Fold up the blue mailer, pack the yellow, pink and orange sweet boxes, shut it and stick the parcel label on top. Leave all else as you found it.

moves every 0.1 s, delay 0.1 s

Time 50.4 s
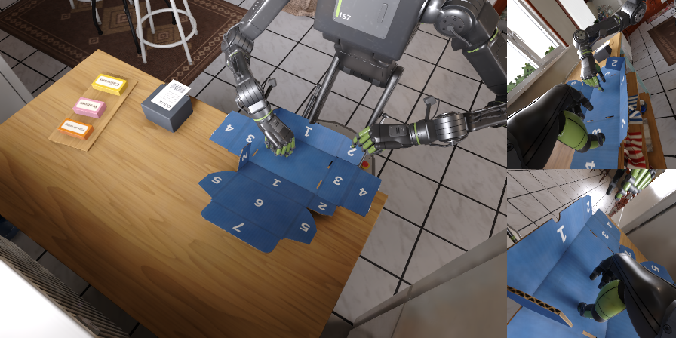C559 R519727402494600493586501449030t515515624i515576625m506543574r490540566l479540559e487694486 L581705391465593504593536487030t515484625i515422626m506456575r490460566l479461560e686681415

L502531519501495501500
R498515501 L490532511500496501500
Rt500503500i501505501 L481522505
L475505500
L474490493
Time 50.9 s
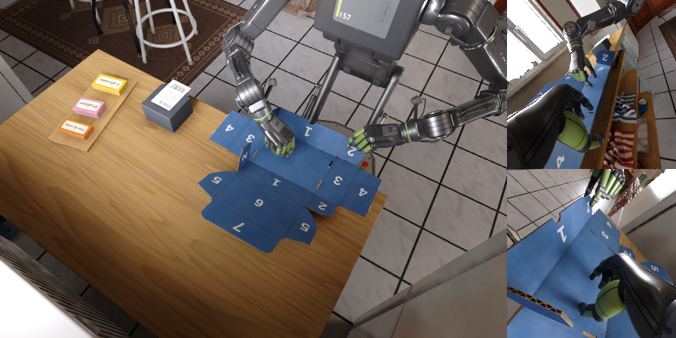C559 R519727403494600492586501449030t515515624i515576625m506543574r490540566l479540559e487694487 L580719400462593501592538495030t515484625i515422626m506456575r490460566l479461560e687687428

Ri500506501 L475480484
Rt499504500 L473476484e471515476
L468478491e465518479
L465485503
Ri500507501 L465493515t499496499
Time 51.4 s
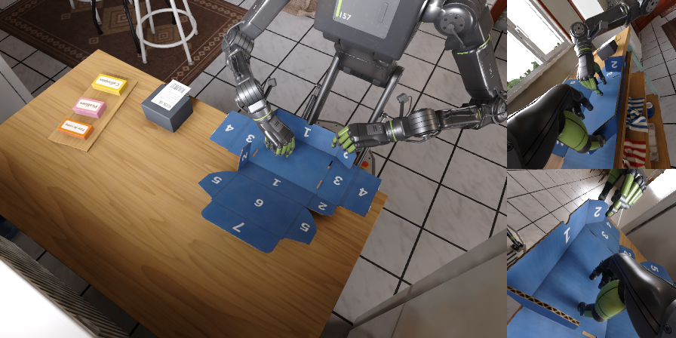C559 R519727402494600492586501449030t515515624i515576625m506543574r490540566l479540559e487694487 L566710395463593501593537495033t515487625i515422626m506456575r490460566l479461560e672696418

L471501523
L479508524t501495499
Rt499504500 L487512521
L492513518
Ri500507500 L495511513
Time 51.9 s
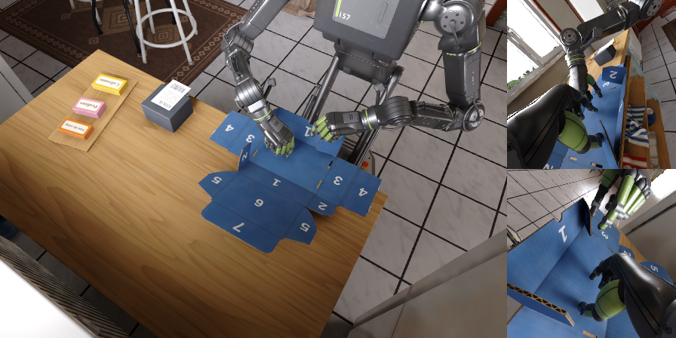C559 R519727403495600492586501449029t515516624i515577626m506543574r490540566l479540559e487694487 L553712406463593501593537495029t514483624i515422626m506456575r490460566l479461560e659704420

Lt502499501
L499502500t502500501
Rt499503500 Lt502501501
hold
Lt501502500
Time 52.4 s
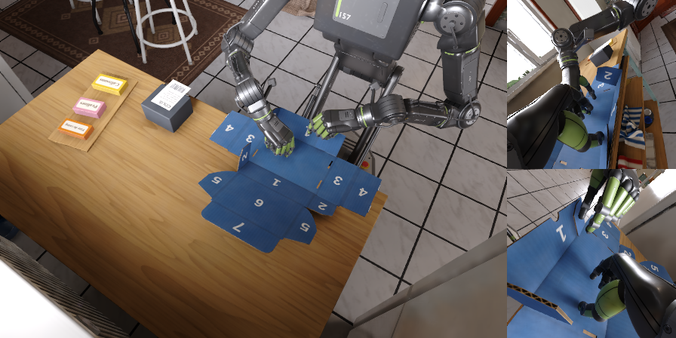C559 R519727403494600492586501449029t515516624i515578625m506543574r490540566l479540559e487694487 L551714409462593501593538495028t515482624i515422626m506456575r490460566l479461560e659705424

Rt498503500
L499501496t501502500
Lt501503500
L499501497
Lt500502500
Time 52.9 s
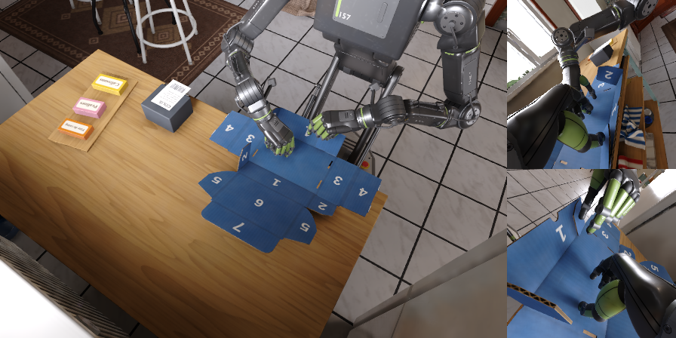C559 R519727403494600492586501448029t515516624i515578625m506543574r490540566l479540559e487694487 L551715409462593501592538495029t516484624i515422626m506456575r490460566l479461560e659705423

hold
Rt498502500
Ri499506501 L502496491501499499500
L505488479
Ri500506501 L514485469t499502501e510489480
L527489465t499501500e525482484
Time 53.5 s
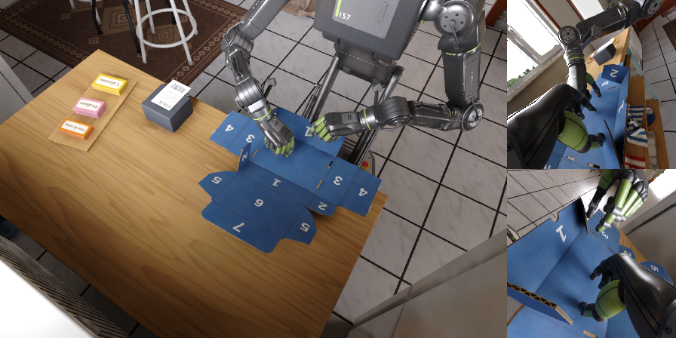C559 R519727403494600492586501449029t515516624i515577625m506543574r490540566l479540559e487694487 L553711403463593501593537496031t516485624i515422626m506456575r490460566l479461560e659704420

Ri500507501 L533493464501500502500t500499500e533477489
L529495460501500507500e531478494
L520495454501500511500t500499500e520485496
L513495449501500514500e504495496
L506499446501501514500e489505495
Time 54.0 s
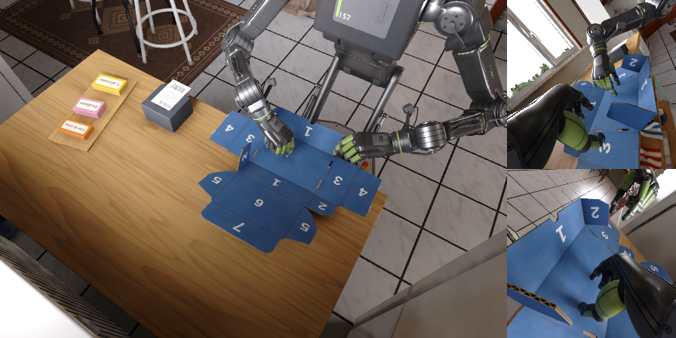C559 R519727403495600492586500449029t515516624i515577626m506543574r490540566l479540559e487694487 L567707382452588502588548496030t515485625i515422626m506456575r490460566l479461560e673694415

L502506446501501514500
Rt499503501 L496511448501501513500
Ri501508500 L491517450500501511500
L485521452500501508500
Rt499502500 L480524455500501506500
